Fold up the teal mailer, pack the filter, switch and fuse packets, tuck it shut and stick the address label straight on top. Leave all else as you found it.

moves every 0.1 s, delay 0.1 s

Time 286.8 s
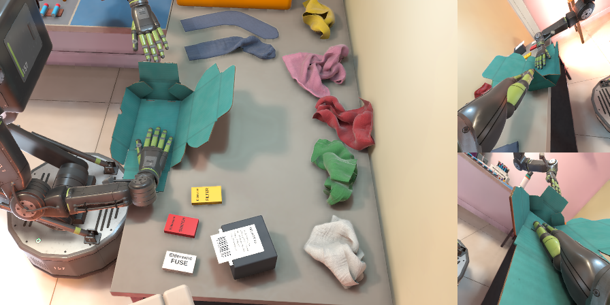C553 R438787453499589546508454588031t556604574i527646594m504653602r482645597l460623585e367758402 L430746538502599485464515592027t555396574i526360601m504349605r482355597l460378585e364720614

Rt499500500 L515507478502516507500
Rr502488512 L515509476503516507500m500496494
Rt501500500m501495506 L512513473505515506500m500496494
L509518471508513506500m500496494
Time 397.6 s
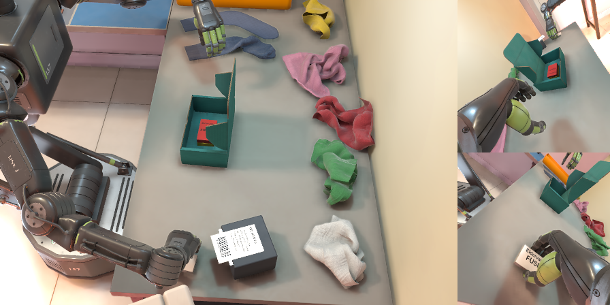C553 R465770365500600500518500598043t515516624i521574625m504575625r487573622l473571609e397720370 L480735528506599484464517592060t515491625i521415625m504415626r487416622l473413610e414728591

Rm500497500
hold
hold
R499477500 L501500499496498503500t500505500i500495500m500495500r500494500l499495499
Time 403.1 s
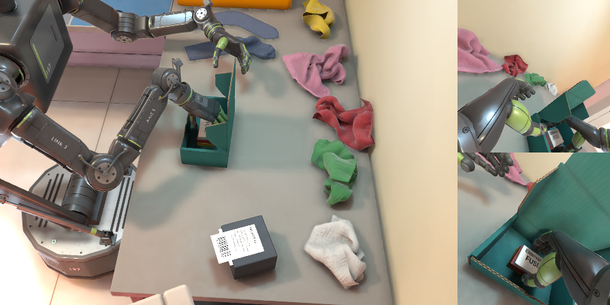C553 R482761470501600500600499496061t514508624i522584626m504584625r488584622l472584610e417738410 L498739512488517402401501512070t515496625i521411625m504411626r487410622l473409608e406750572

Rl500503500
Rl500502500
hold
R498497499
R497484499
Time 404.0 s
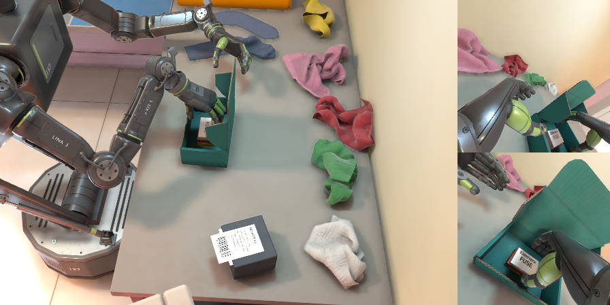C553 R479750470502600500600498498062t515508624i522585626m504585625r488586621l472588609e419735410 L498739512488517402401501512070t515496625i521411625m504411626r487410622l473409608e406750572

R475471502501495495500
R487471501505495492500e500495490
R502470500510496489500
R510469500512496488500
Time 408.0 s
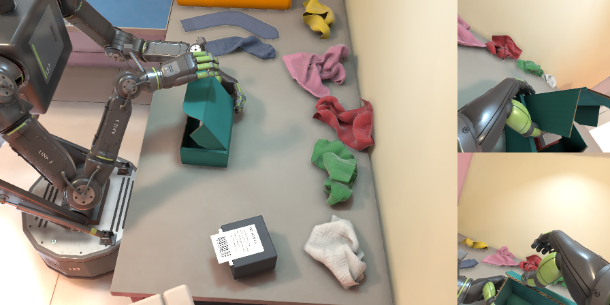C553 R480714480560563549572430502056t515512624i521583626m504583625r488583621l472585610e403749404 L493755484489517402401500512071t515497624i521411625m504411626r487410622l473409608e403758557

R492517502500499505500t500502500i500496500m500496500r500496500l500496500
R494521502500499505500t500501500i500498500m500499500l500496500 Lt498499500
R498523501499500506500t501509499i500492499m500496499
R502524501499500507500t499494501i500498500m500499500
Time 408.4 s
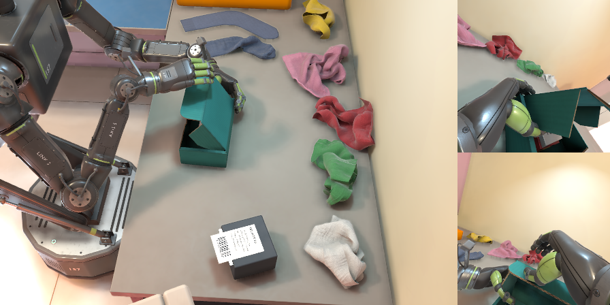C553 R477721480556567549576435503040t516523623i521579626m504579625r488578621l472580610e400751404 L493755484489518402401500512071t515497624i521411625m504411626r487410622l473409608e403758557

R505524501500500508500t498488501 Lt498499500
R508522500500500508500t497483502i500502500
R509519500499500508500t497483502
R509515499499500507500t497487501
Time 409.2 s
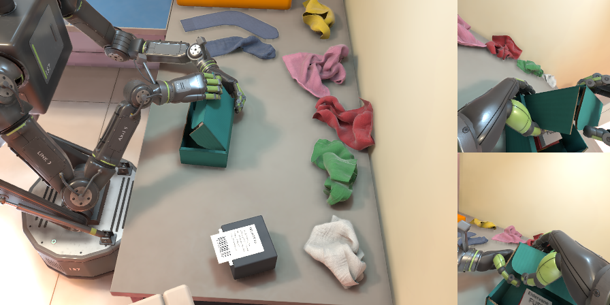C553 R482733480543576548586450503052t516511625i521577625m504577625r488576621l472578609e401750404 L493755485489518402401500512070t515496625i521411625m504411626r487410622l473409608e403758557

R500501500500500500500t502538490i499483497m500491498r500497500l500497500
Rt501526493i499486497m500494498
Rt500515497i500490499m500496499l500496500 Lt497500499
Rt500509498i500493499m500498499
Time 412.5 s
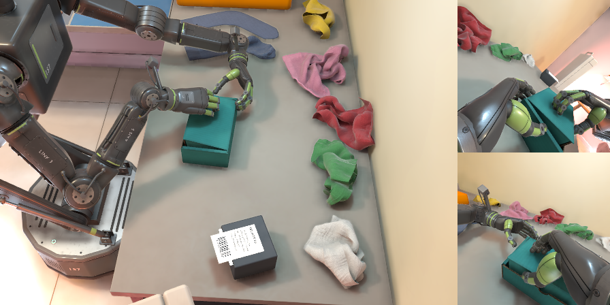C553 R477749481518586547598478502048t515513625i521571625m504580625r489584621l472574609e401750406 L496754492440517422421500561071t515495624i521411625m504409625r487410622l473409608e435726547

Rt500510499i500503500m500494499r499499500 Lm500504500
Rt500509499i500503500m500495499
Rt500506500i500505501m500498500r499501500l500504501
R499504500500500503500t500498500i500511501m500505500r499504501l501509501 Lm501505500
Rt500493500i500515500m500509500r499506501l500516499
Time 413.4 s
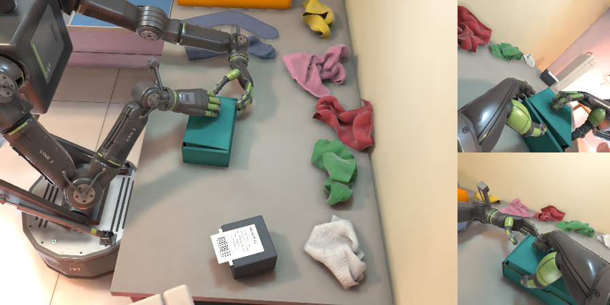C553 R476750481514587547599483503073t515503625i521590626m504590625r488592622l473590609e402750406 L497754492440517422421500561069t515495624i521411625m505412625r487410622l473409608e435726547

R497501500500500506500
R498503500500500507500
R498504499500500508500r499498500 Lm500501500
R498506499500501508500r499497500
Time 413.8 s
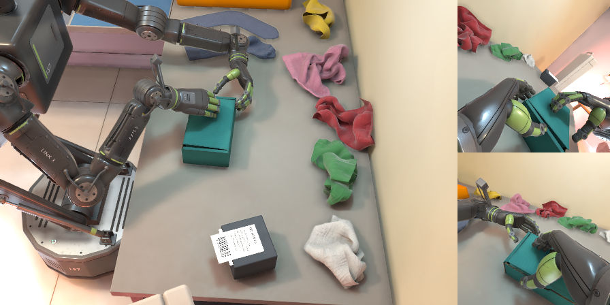C553 R475751481508588546599490503072t515503625i521590626m504590625r488594621l472592608e404749407 L497754492440517422421500561069t515495624i521411625m504413626r487410622l473409608e435726547

R498506499500501507500r499496500 Lm500499499
R497506500500500506500r498495501 Lm500498499
hold
Rr497492502 Lm500498500
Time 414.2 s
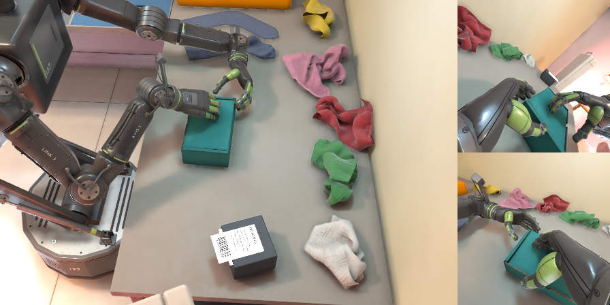C553 R475751480502588547600497502072t515503625i521590626m504590625r489596620l472592608e406748407 L496754492440517422421500561069t515495624i521411625m504412625r487410622l473409608e435726547

Rr497491502
R498505500r497490502 L499497501
R497494497500500502500r496490502 L503487513
R495481493500500501500r496489501 L507476528
R493475488501500496500r498494500 L503469537500499500500
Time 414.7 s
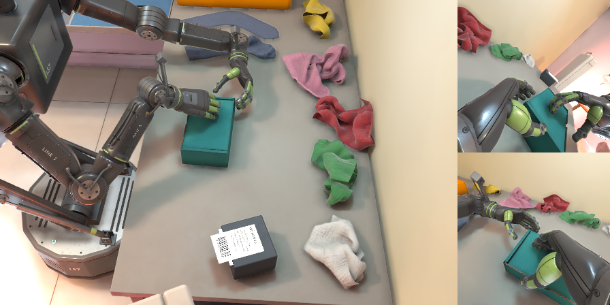C553 R475750480501589546600497503072t515503625i521590626m504590625r487590622l472592608e406748407 L497752494440517422421500561070t515495624i521411625m504411625r487410622l473409608e435726548

R490477482501500491500r501503499 L495470538
R487482479501500488500r501505500 L492481525500499500500
R487484480501500488500r501505500 L496491509
R492491487500500492500r501503500 L498498499500500500500
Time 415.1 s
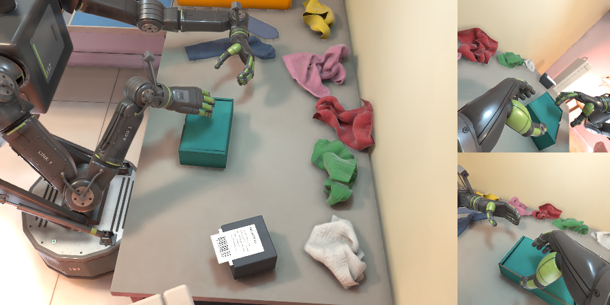C553 R472741473511588547599486502072t515503625i521590626m504590625r486588622l472592608e403747400 L498741508441517421420500560070t515495624i521411625m504411625r487410622l473409608e432728559

R497497494
hold
hold
hold
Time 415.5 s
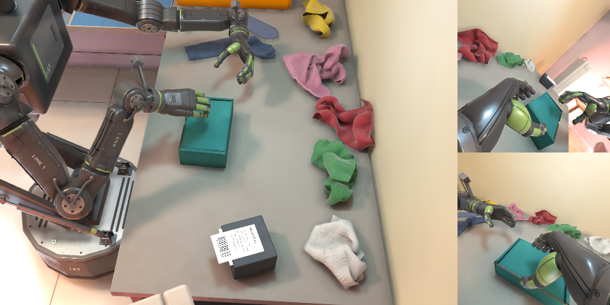C553 R470739470518587547598479502072t515503625i521590626m504590625r487591622l472592608e399748397 L497741508441517421420500560070t515495624i521411625m504411625r487410622l473409608e432728559

hold
L499499500
R500498501
hold
hold
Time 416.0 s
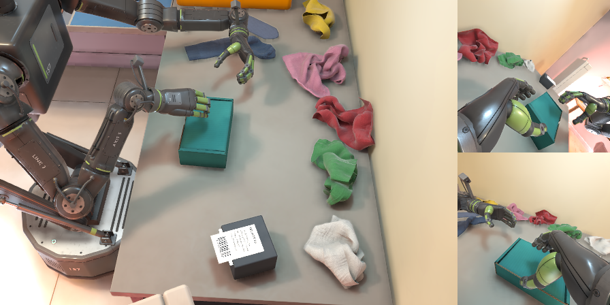C553 R470739470517587547598479502072t515503625i521590626m504590625r487591622l472592608e399747397 L497741508441517421420500560070t515495624i521411625m504411625r487410622l473409608e432728559

hold
Ri500501500
Rt500497500i500505500m500502500r500494499l500499500
Rt500492500i501509500m501507501r501472491l502484503
Rt500488499i502510500m502512501r502453469l505459493
Rt500489498i502510499m502513500r503459454l507448467
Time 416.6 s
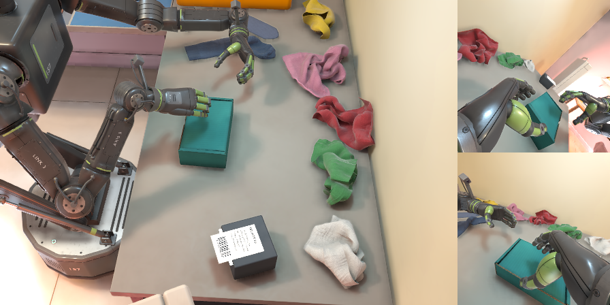C553 R470739470517587547598479502080t515499625i521595626m504593626r487580620l473587609e399747397 L497741508441517421420500560070t515495624i521411625m504411625r487410622l473409608e432728559

Rt500493498m501509499r502480456l504467453
Ri501503499l501490463
Rr500500491l499503484
Rl500502495
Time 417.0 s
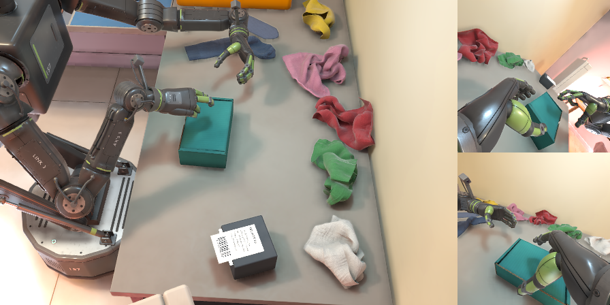C553 R470739470517587547598479502096t515488623i524604625m506606625r490540567l478538564e399747397 L497741508441517421420500560070t515495624i521411625m504411625r487410622l473409608e432728559

Rl500501497
Rl501500498 Li500499500
Lt519495501i501489498m500495501r500499500
Lt545467494i503472492m500478500r499489499l498496499
Lt554441477i505458481m500456491r498469493l495490496
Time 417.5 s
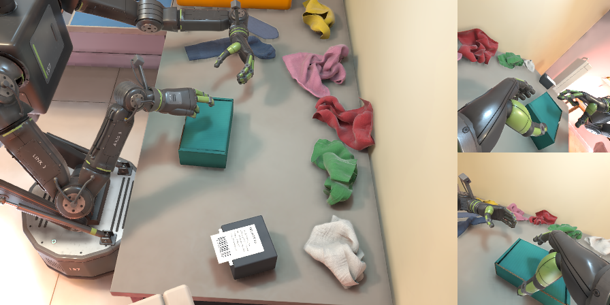C553 R470739470517587547598479502096t515488623i524605624m506606625r490540566l479540560e399747397 L497741508441517421420500560071t520495625i521408625m504409625r487410622l473409608e432728559

Lt534425460i505459474m500449481r496461486l491480488
Lt497430456i503478483m501462479r497466483l490475482
Lt483456470i501490490r497476483l492478480
Lt482480488i500496496m500493492
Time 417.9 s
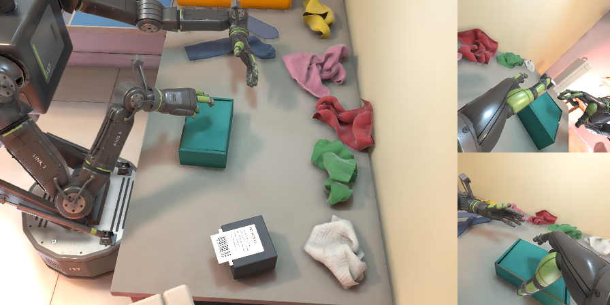C553 R470739470517587547598479502096t515488623i524605624m506606625r490540566l479540560e399747397 L497741508441517421420500560037t570407580i527360600m504351607r484365607l463386595e432728559

Lt490495499r499493493l499495494
Lt496498500i500499499l500498498
Ll500500499
Ll499499498
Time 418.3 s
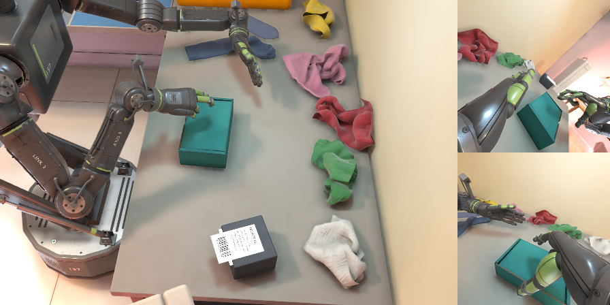C553 R470739470517587547598479502096t515488623i524605624m506606625r490540566l479540560e399747397 L498741508441517421420500560030t556396575i527356597m504347602r482356598l461378587e432728559

R498500489500500497500t500518502i500488501m500488500 L496501501501502496500
R499501470498500493500e479496472 L492504505502505490500
R499502455497501490500t500515501i500488500m500488500 L488506507503507486500
R499501450497501489500t500511500i500490500m500488500 L488507507504508484500
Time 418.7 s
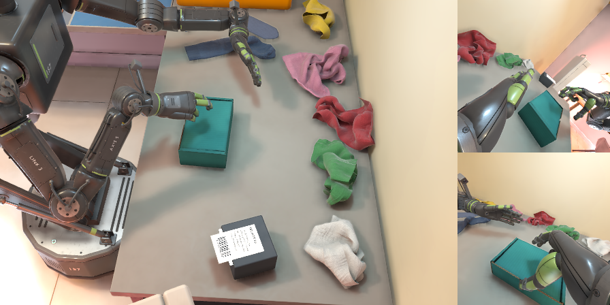C553 R470740465521586546597475503080t515501625i524595626m506597625r490540566l479540560e395747392 L496742509440522423422505563029t556396574i527357597m504347602r482355597l460377585e432728559

R498501451496500489500t500513500i500489500m500488500 L488507507504508484500
R499501452496500489500t500513500i500489500m500488500 L490505508504508484500
R500502452496501489500t500504500i500489500m500488500 L490506508504508484500
R500503451496501489500t500502500i500495500m500495500 L491505508504508484500
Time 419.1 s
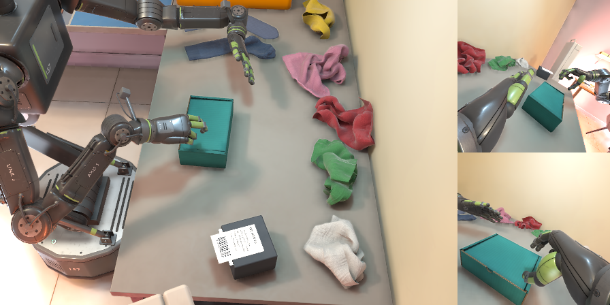C553 R470740443536584541591459504051t515516625i524582626m506583625r490540566l479540560e379742376 L492746513439541432433518572029t556396574i527357597m504347602r482355597l460377585e432728561

R499503452497500489500t500502500i500495500m500495500 L491505508504508484500
R499502452497500489500m500497500 L492504508504508484500
R499502452496501489500t500503499i500496499m500497499r500500499 L493504507503508484500
R500502452496501489500t501513497i499492498m500493498r500500497l500500498 L493503507503508484500
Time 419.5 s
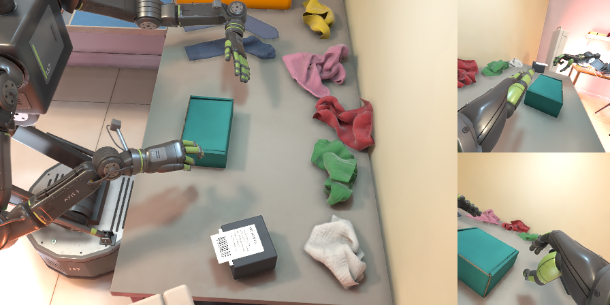C553 R471741422549579536584445506041t515519625i524574626m506575625r490540566l479540560e362731365 L489749516444559442447528580029t556396574i527357597m504347602r482355597l460377585e431728563

R500502452497501489500t500501500i500499500m500499500r500501500l500499500 L494503507504508484500e497500509
R500502452497501489500i500502501m500501501r500500501 L494503507504508484500
R500502453496501489500t499494501l500500501 L494502507504508484500
R500502453496500489500 L494501507504508484500
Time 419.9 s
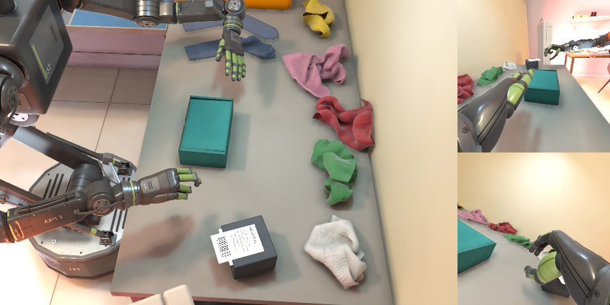C553 R471742400562572531574433508034t515523624i524572625m506572625r490540566l479539560e353719359 L487752519453574452465534587029t556396574i527357597m504347602r482355597l460377585e429729567

R500502452496500489500 L495500506503508484500
R500502452496501489500 L495499506503508485500
R500503453497501489500 L495499506504508485500
R501503454497501489500 L495498506504508484500
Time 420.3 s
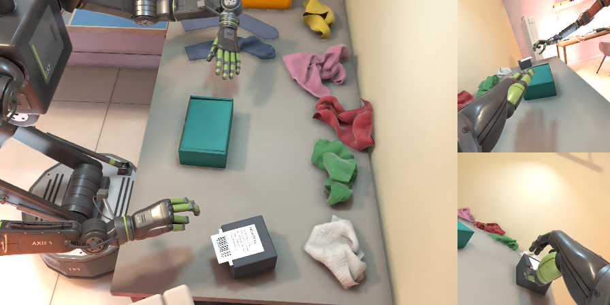C553 R472744379573563527562423512037t515520624i524573626m506573625r490540566l478539560e351710356 L485753522467586461484536592029t556396574i527357597m504347602r482355597l460377585e427730570

R506507462497501491500 L496497506503508484500
R513514478498501494500 L496497505503508484500
R519520493499500496500 L496498504503506488500
R522522503 L497498503501503494500
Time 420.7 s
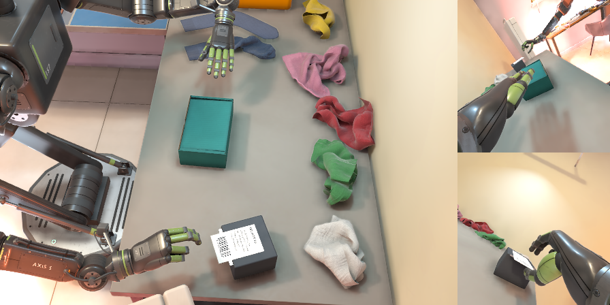C553 R475747363581554524552416514037t515520624i524573626m506573625r490540566l478539560e356715357 L484753524485594469503532595029t556396574i527357597m504347602r482355597l460377585e424731574

R517516506 L499498501500501499500
R508506504
hold
hold
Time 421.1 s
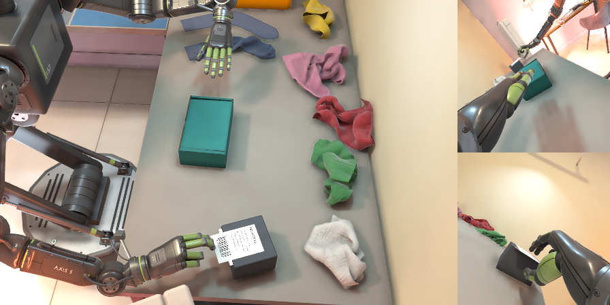C553 R482754364582552524550415515037t515520624i524573626m506573625r490540566l478539560e364724361 L484752525489595470507531595029t556396574i527357597m504347602r482355597l460377585e424731575

hold
hold
hold
R499498502499500500500 L500500502
hold
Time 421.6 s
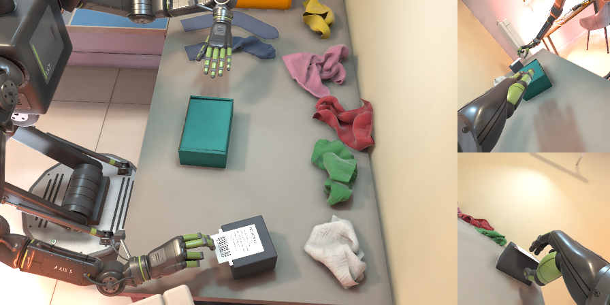C553 R482754364582553524550415515037t515520624i524573626m506573625r490540566l478539560e364724361 L484752525489595470507531595029t556396574i527357597m504347602r482355597l460377585e424731574

hold
hold
R509498502
R518498504
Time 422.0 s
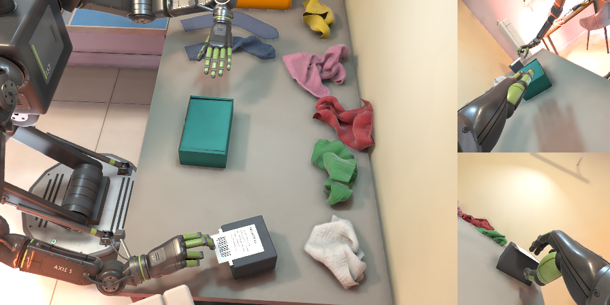C553 R482754364582553524551415515037t515520624i524573626m506573625r490540566l478539560e363724361 L484752525489595470507531595029t556396574i527357597m504347602r482355597l460377585e424731574

R521499505
R519499504
R511498503
hold
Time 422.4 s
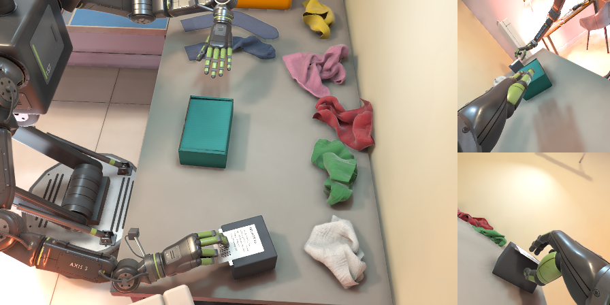C553 R491754366582553524550415515037t515520624i524573626m506573625r490540566l478539560e371726363 L484752525489595470507531595029t556396574i527357597m504347602r482355597l460377585e424731574

hold
R499498501
L499499501
Rt500505500i500494500m500495500
hold
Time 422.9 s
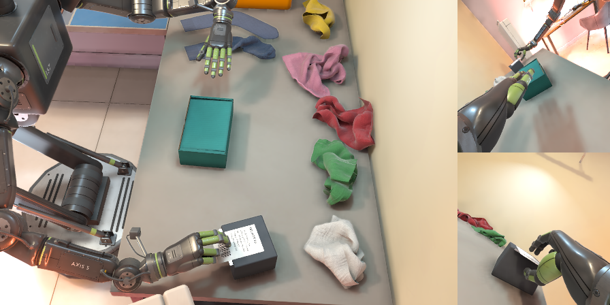C553 R491754366582553524551415515037t515520624i524573626m506573625r490540566l478539560e372726363 L484752525489595470507531595029t556396574i527357597m504347602r482355597l460377585e424731575

Rt500505500i500494500m500495500
Rt500504500i500494500m500495500
Rt500504500i500494500m500495500
Rt500504500i500494500m500495500
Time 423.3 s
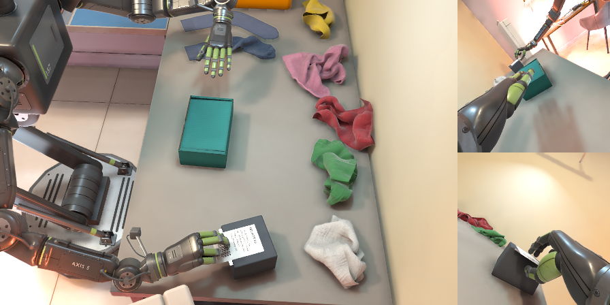C553 R491754366582553524551415515023t515527624i524564626m506566625r490540566l478539560e372727363 L484752525489595470507531595029t556396574i527357597m504347602r482355597l460377585e424731575

Rt500504500i500494500m500495500
Rt500504500i500494500m500495500
Rt500504500i500493500m500495500
Rt500504500i500496500m500495500
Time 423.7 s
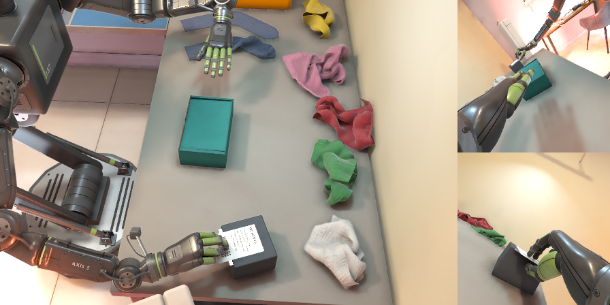C553 R491754366582553524551415515012t515532624i524557626m506559626r490540566l478539560e372727363 L484752525489595470507531595029t556396574i527357597m504347602r482355597l460377585e424731575

Rt500504500i500499499m500495500
Rt500504500m500494500
Rt500504500m500499499
Rt500505500m500500499
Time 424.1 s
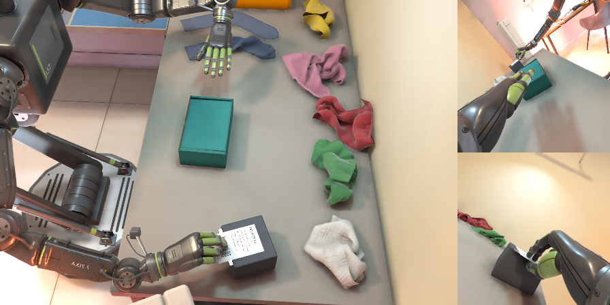C553 R491754366582553524550415515005t515535624i524556626m506555626r490540566l478539560e372726363 L484752525489595470507531595029t556396574i527357597m504347602r482355597l460377585e424731575

Rt500506500
Rt500502499i499498499m500497498
R500499501t500507497i499495498m500493497r500501498l501500498
Rt501511495i498492497m499491496r500500497
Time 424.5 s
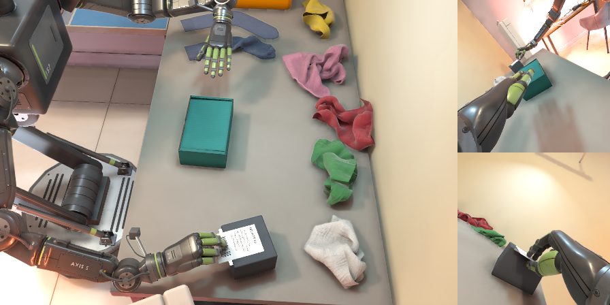C553 R491754366582553524550415515004t515538625i524557626m506557626r490540566l478539560e372726363 L484752525489595470507531595029t556396574i527357597m504347602r482355597l460377585e424731574

Rt501513495m499491496r500500497l501500497
Rt501510496i498493497m499491496r500500497
Rt501509497r500500497l501500497
Ri499493498r500500497
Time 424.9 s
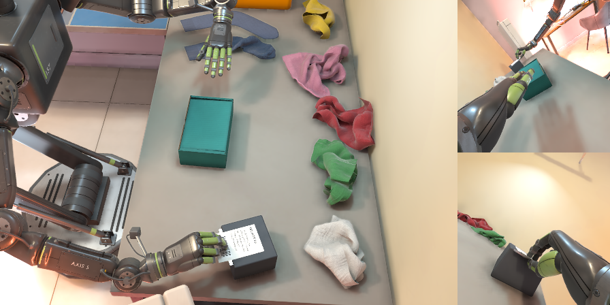C553 R491753366582552524550415515000t515541623i523555625m506556625r490540562l479539557e372726363 L484752525489595470507531595029t556396574i527357597m504347602r482355597l460377585e424731575

Rr500500497l500500498
R498498500r500501497l500500498
R497491500l500500498
R495482499r500501498l500501498
